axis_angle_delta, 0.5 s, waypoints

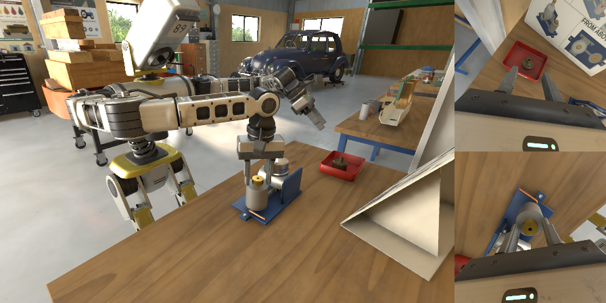R 513 3 979, 0 0 -100, -70 -72 0, 46. L 527 363 1047, 68 20 -71, 29 -96 0, 50. Base. Camera 806 -445 1317, -60 67 -43, 74 67 0

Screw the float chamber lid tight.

right position: -0.2 -2.0 4.2; rotation: 0.26 -0.97 0.00 9.7
left position: 0.0 0.0 0.0
base: 0.0 0.0 0.0
